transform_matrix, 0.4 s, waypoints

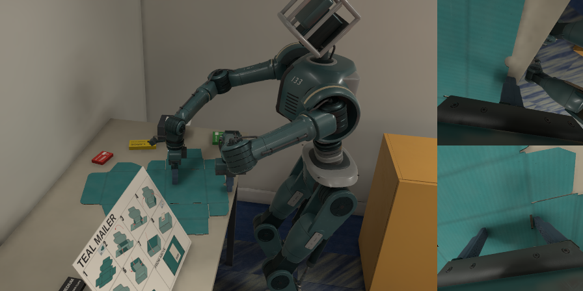R 524 -62 15, 1 0 -100, 1 -100 0, 100. L 321 44 15, -1 0 -100, -100 0 1, 0. Base. Camera 499 1432 986, -8 -87 -49, -100 8 3
right matrix: 1.000 0.006 0.013 0.524 0.006 -1.000 0.000 -0.062 0.013 0.001 -1.000 0.015; gripper: 0.100
left matrix: 0.001 -1.000 -0.009 0.321 -1.000 -0.001 -0.004 0.044 0.004 0.009 -1.000 0.015; gripper: 0.000
base: 0.000 0.000 0.000

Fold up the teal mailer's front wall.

right matrix: 1.000 0.006 0.000 0.520 0.006 -1.000 -0.009 -0.065 0.000 0.009 -1.000 0.002
left matrix: 0.002 -1.000 0.001 0.333 -1.000 -0.002 -0.007 0.043 0.007 -0.001 -1.000 0.045
